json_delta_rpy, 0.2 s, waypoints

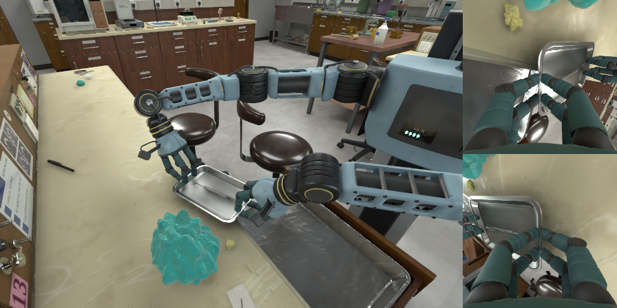R 485 -500 827, -4 50 -87, 7 -86 -50, 0, tips 19 -7 130, 19 5 129, -19 5 129, -19 -7 130. L 471 -304 829, 4 -64 -77, 5 -77 64, 0, tips 19 7 131, 19 -5 130, -19 -5 129, -19 8 131. Camera 781 -101 1263, -63 -50 -60, -63 78 1

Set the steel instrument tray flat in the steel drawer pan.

{"right": {"position": {"x": -20.7, "y": 22.5, "z": -0.7}, "rotation": {"roll": -0.2, "pitch": 0.0, "yaw": -0.3}, "thumb": {"thumb_x": 0.0, "thumb_y": 23.2, "thumb_z": -14.1}, "index": {"index_x": 0.0, "index_y": -31.9, "index_z": -25.1}, "middle": {"middle_x": 0.0, "middle_y": -32.5, "middle_z": -25.6}, "ring": {"ring_x": 0.0, "ring_y": 36.0, "ring_z": -29.0}}, "left": {"position": {"x": -9.3, "y": 23.6, "z": 0.3}, "rotation": {"roll": 0.0, "pitch": 0.2, "yaw": 0.7}, "thumb": {"thumb_x": 0.0, "thumb_y": -27.0, "thumb_z": -17.1}, "index": {"index_x": 0.0, "index_y": 33.6, "index_z": -26.7}, "middle": {"middle_x": 0.0, "middle_y": 32.6, "middle_z": -25.7}, "ring": {"ring_x": 0.0, "ring_y": -36.8, "ring_z": -28.7}}}
